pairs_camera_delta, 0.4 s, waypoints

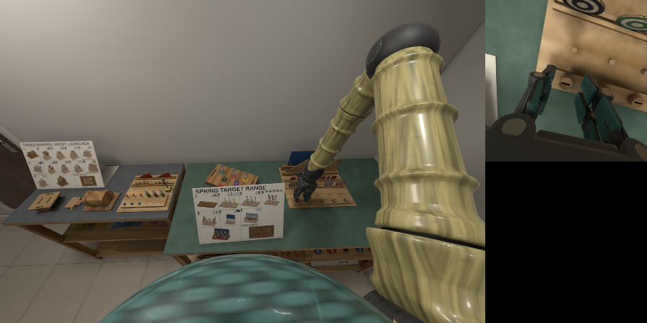R 329 202 917, 0 70 72, 100 -2 2, 42. Base. Camera 1665, 0 -70 -71

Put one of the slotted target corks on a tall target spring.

position x=+1 y=+21 z=+17 rotation rx=+0.0 ry=+0.3 rz=-0.3 | base forward=+0 left=+0 turn_left=+0.0
